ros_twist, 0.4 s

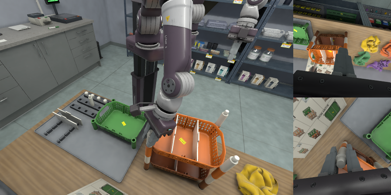R 414 -496 272, -7 -29 -95, -96 28 -1, 22. L 416 -5 428, 13 -34 -93, 93 36 0, 0. Base. Camera 567 -671 680, -52 51 -68, 67 74 5

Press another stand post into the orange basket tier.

right_twist: {linear: {x: 0.000, y: 0.001, z: -0.023}, angular: {x: 0.00, y: 0.00, z: 0.00}}
right_gripper: {position: 0.000}
left_twist: {linear: {x: 0.000, y: 0.000, z: 0.000}, angular: {x: 0.00, y: 0.00, z: 0.00}}
left_gripper: {position: 0.000}
cmd_vel: {linear: {x: 0.000, y: 0.000}, angular: {z: 0.000}}
